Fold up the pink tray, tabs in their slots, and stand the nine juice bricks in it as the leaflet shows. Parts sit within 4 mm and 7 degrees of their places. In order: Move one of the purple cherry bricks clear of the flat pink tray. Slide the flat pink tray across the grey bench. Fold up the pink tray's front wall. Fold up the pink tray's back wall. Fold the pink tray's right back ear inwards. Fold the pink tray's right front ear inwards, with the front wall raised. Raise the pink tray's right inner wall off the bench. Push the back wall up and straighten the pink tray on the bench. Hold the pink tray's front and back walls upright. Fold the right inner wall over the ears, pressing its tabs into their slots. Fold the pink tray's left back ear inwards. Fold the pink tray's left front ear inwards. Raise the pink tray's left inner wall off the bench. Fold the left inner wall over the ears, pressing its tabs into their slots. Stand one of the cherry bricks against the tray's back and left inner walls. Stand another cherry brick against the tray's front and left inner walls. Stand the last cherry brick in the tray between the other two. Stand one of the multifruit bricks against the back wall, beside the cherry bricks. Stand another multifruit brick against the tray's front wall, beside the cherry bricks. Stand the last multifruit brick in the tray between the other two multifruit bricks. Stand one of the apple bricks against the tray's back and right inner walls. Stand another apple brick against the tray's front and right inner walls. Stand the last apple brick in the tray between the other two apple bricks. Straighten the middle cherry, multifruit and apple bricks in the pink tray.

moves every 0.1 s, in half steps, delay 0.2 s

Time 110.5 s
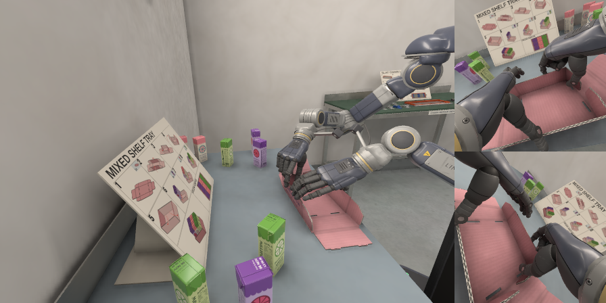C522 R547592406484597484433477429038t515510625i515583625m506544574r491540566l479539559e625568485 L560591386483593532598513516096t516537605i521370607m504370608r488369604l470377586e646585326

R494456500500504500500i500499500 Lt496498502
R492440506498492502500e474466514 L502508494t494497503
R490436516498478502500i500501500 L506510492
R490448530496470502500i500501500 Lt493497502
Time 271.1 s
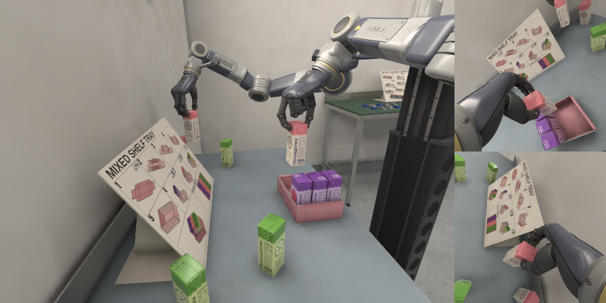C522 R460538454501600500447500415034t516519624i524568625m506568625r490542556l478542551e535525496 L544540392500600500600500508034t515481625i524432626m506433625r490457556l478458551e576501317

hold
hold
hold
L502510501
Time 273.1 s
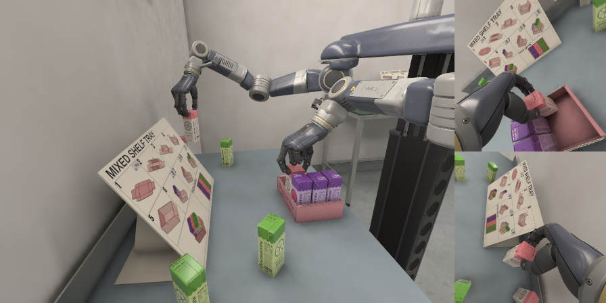C522 R461538453500600500447500415034t516519624i524568625m506568625r490542556l478542551e536525496 L543573391496600500600504508034t515481625i524432626m506433625r490457556l478458551e576517314

L503496499
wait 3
L501496498
hold
hold
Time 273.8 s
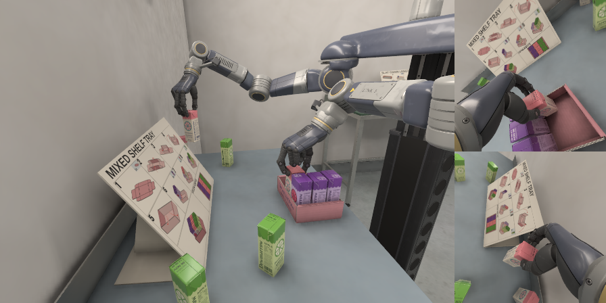C522 R460538454500600500447500415034t516519624i524568625m506568625r490542556l478542551e536525496 L543573391496600500600504508034t515481625i524432626m506433625r490457556l478458551e576518314

hold
L503500499t500493499i500503499m500504499
Lt500499500i500501500m500501500
Lt500502500i500498500m500499500
Lt500503500i500497500m500497500
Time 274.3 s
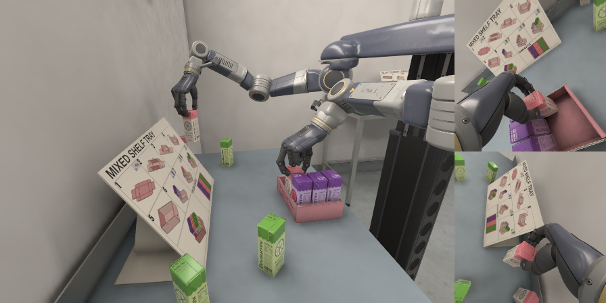C522 R461538454500600500447500415034t516519624i524568625m506568625r490542556l478542551e536525496 L543573391496600500600504508034t515482625i524432626m506432626r490457556l478458551e576518314

L504498500t500503500i500496500m500496500
Lt500506500i500490500m500490500r500501502l500501501
Lt500513500i500483500m500483500r500503503l501502505
Lt500518499i500478499m500478499r500502506l500501504
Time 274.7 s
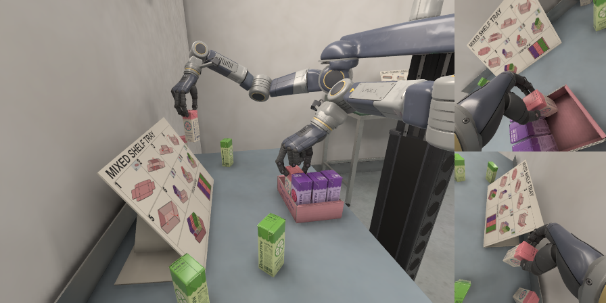C522 R460538454500600500447500415034t516519624i524568625m506568625r490542556l478542551e536525496 L543573391495600500600505508042t515485625i524428626m506428626r490457556l478459551e576518314

Lt500512499r500501504l500501503
Ll500501504
Rt502512498i498493498m500495499r500501500 Li500498500r500500502l501501504
Ll501500504
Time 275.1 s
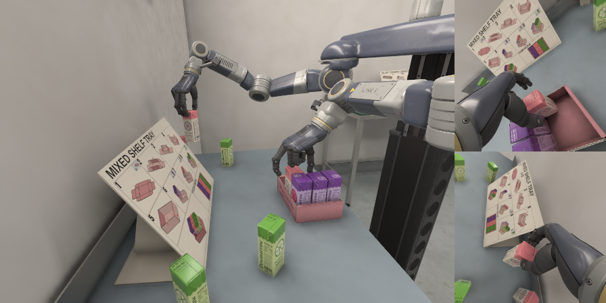C522 R461538454500600500447500415034t516519624i524568625m506568625r490542556l478542551e536525496 L543573391495600500600505508081t514502624i524406625m506406625r490460561l478460555e576518314

Lr500500502
Lr500500502
L503484499r500500502
L502460496r500500502
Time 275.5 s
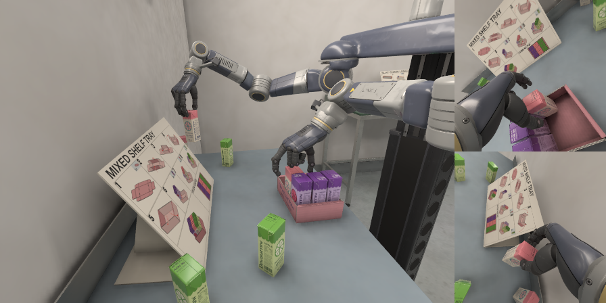C522 R460538454500600500447500415034t516519624i523568625m507568625r490543556l478542551e536525496 L543573391495600500600505508082t514502624i524405625m506405625r490460563l479461559e576518314

L492454484500496500500
L477468467500490500500e516480478
L458484446500486500500e525490467
Rt500512498 L440494425501480498500e531498463
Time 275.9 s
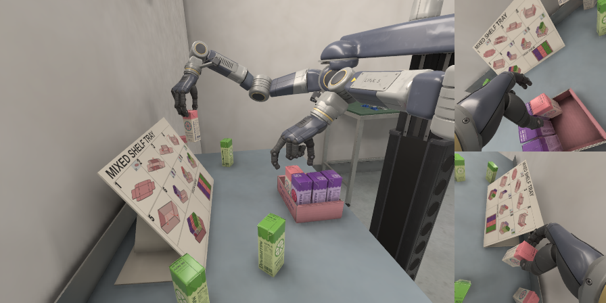C522 R461538454500600500447500415034t516519624i523568625m507568625r490543556l478542551e536525496 L541566389496600500599504510082t514502624i524405625m506405625r490460566l479461560e576515313

L427500409501474498500e531506463
L422500402500472500500e529504467
L419502397500472500500e523504475
L419500397501472498500e515504485
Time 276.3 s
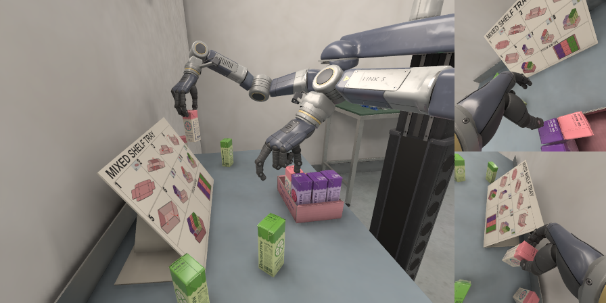C522 R461538453500600500447500415034t516519624i523568625m507568625r490543556l478542551e536525496 L529565374497600500597503524082t514502624i524405625m506405625r490460566l479461560e583514306

L419498399500470500500e504504495
L419502399500470500500e497508503
L419502399500472500500e489506511
L419500399500472500500e481504520
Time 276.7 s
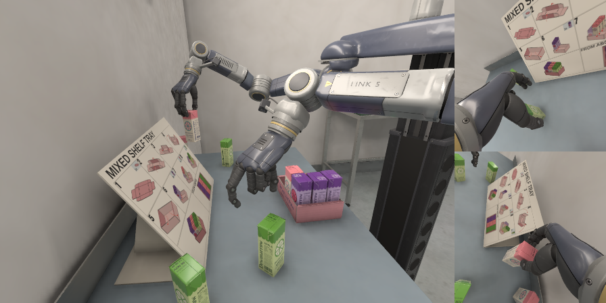C522 R461538453500600500447500415034t516519624i523568625m507568625r490543556l478542551e536525496 L510565351498600499589502545082t514502624i524405625m506405625r490460566l479461560e586514302

L420500402500472500500e469504533
L424500408499472502500e463506541
L437498422499476502500e467504543
L455498442499484502500e468502541
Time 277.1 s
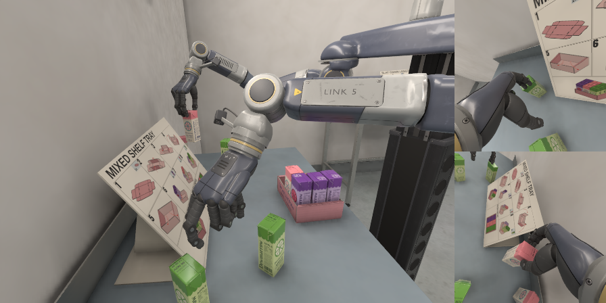C522 R460538454500600500447500415034t516519624i523568625m507568625r490543556l478542551e536525496 L491566328500600500577500563082t514502624i524405625m506405625r490460566l479461560e582515306

L469498461499490502500
L481498477499492502500
L492500488
hold
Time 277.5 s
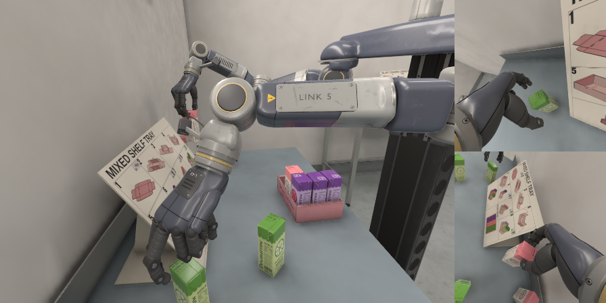C522 R460538454500600500447500415034t516519624i523568625m507568625r490543556l478542551e536525496 L479566314500600500567500574082t514502624i524405625m506405625r490460566l479461560e576516314

L503498499
hold
Rt499512498i500493499 L504498500
R516498492500492500500 L503506499500502500500t501489500i500509500m500509500
R542498478500476500500 L499522497500506500500t501486500i500513500m500513500
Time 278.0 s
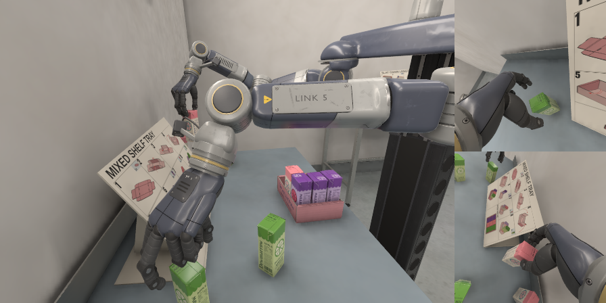C522 R461538453500600500447500415034t516519624i523568625m507568625r490543556l478542551e536525496 L478566313500600500567500575082t514502624i524405625m506405625r490460566l479461560e575516316

R566498462500462500500 L498534499500506500500t500486500i500512500m500512500
R585498451500450500500 L502536501t500487500i500512500m500512500
R599498444500442500500e502520496 L504524500t500489500i500512500m500512500
R604496442500438500500t502512498i499494498m499494498e501508498 L504510500t500491500i500512500m500512500
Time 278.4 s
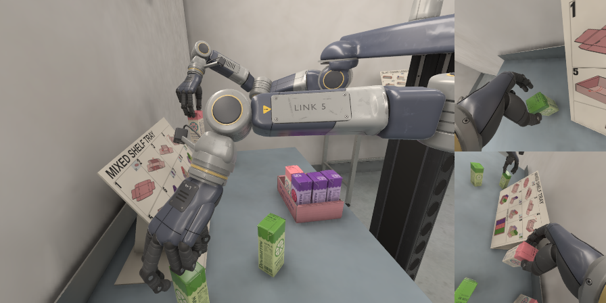C522 R468538449500600500461500408034t514519624i524568626m507569626r490543556l478542551e536528496 L477571313500600500569500572058t515489624i524417625m506416625r490460566l479461560e574518316

R604498444501438498500e503486508 Li500512500m500511500
R603500441501438498500e505466515 Lt500501500i500499500m500498500l500500499
R604498442499438497500e499460508 Lt500495499i499498499m500498499r500500498l500500498
R604498442499438497500e492474494 Lt501489498i499499499m500499499r500500497l500500497
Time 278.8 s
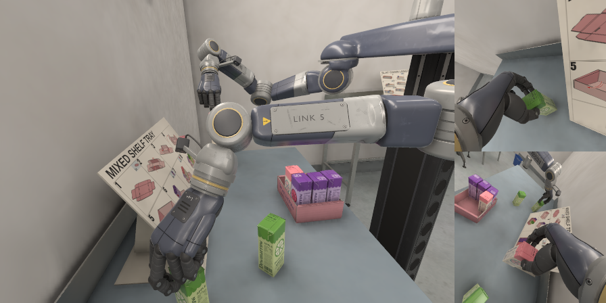C522 R487538438499600500501500400034t515519624i524568625m506569626r490543556l478542551e538530498 L477574313500600500569500572036t515480624i524429625m506429625r490460566l479461560e574520316

R603500441500438500500e484472482 Lt501492499i499503499m500502499
R603500439500438500500e478474474 Lt500491499i500507499m500506499r500500497l501499497
R605498440499438497500e476468468 Li500508499m500507499r499500497
R604498442499438497500e469472455 Ll501499498
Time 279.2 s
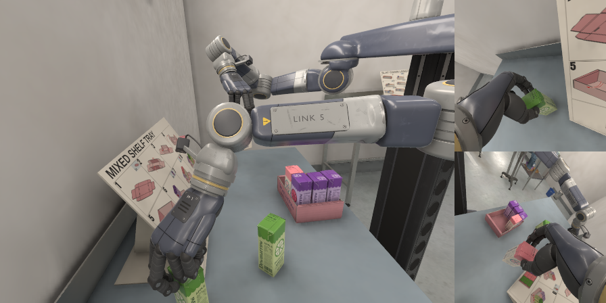C522 R512539424499600500552501414034t515519624i524568625m506568625r490543556l478542551e537523498 L477574313500600500569500572035t516478624i523428625m506427625r491460563l479461557e574520317

R603500441500438500500e461488432 L505482498t500489498r500500497l500500498e497496503
R603500439500438500500e458498418 L504454500i499505499l500500498e497474503
R603498441501438498500e462494410 L503422499r500499497l500500498
R604500444501440498500e465492397 L504398500500502500500
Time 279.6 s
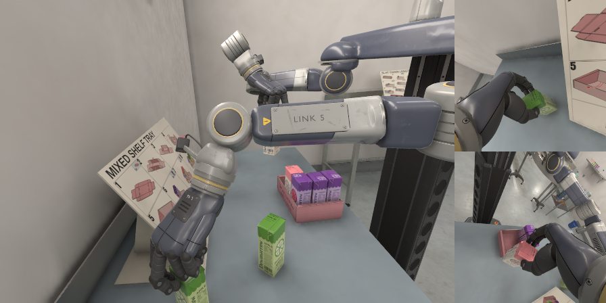C522 R532539413500600500582500443034t515519624i524568625m506568625r490543556l478542551e530518488 L477574313500600500569500572034t515479624i524430625m506430625r490460560l479460555e574520316

R592498452498446499500e474494400 L504386502t501489498l500499498
R572498463498458499500e485496418 L504394502
R549500475500472500500 L504416502r500499499
R532500485500482500500 L504442502
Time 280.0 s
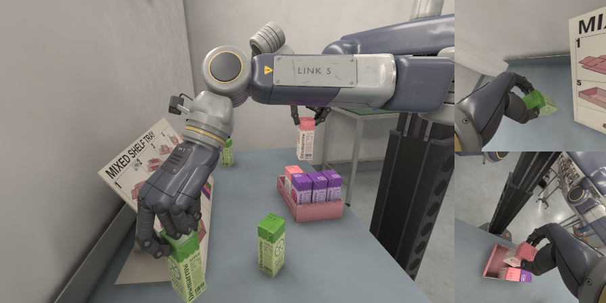C522 R556539399500600500600500491034t515519624i524568625m506568625r490543556l478542551e523516467 L477553312500600500569500572034t515479624i523430625m506430625r490459557l479459552e574509317

R518498492498490499500 L503464503
R508498497 L501474503r499499499
L504484502
hold
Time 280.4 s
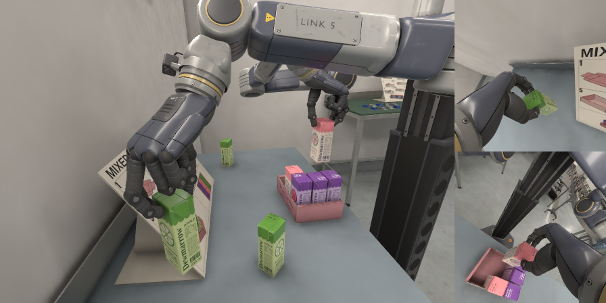C522 R564539394500600500600500508034t515519624i524568625m506568625r490543556l478542551e522516457 L477539313500600500570500572034t515479624i523430625m506430625r490458556l478459551e574502320

hold
hold
hold
hold
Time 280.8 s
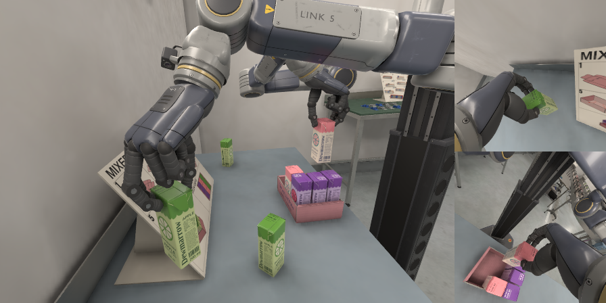C522 R564540394500600500600500508034t515519624i524568625m506568625r490543556l478542551e522516457 L477538313500600500570500572034t515479624i523430625m506430625r489457556l478459551e574502320

R501498503 L506498502
hold
hold
hold
R504512500
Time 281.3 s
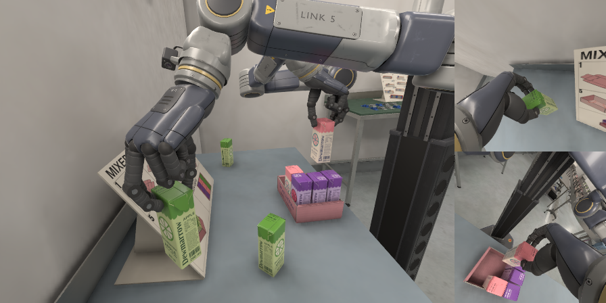C522 R564540394500600499600500508034t515519624i524568625m506568625r490543556l478542551e522516457 L477538313500600500570500572034t515479624i523430625m506430625r489457556l478459551e574502320

R506526500
R506536500e501516503
R503544499e501522507
R497552497e502528505
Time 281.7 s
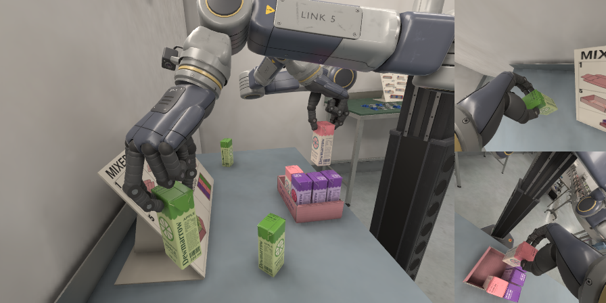C522 R564542394500600500600500508034t515519624i524568625m506568625r490543556l478542551e522518457 L478538313500600500569500572034t515479624i523430625m506430625r489457556l478459551e574502320

R496556494500500500500e503528499
R495554496
R496550498499500497500
R501546503495500496500 Lt502489498
